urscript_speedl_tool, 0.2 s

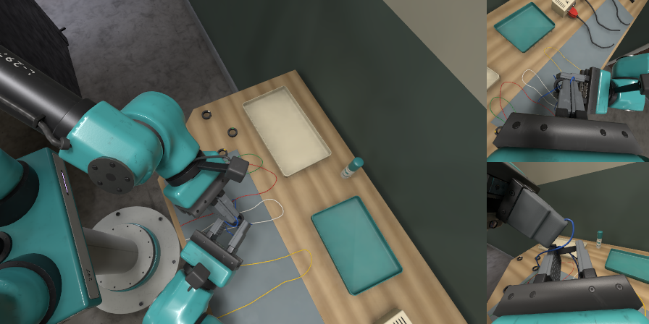R -19 500 81, 55 -10 83, 82 -9 -56, 28. L -34 454 89, 53 69 -50, -57 -15 -81, 0. Camera 686, -1 93 37, 100 1 0

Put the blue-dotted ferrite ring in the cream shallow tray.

speedl(in_tool([0.000, 0.000, 0.000, 0.00, 0.00, 0.00]), a=5) # right
rq_move(255) # right
speedl(in_tool([0.000, 0.000, 0.000, 0.00, 0.00, 0.00]), a=5) # left
rq_move(222) # left
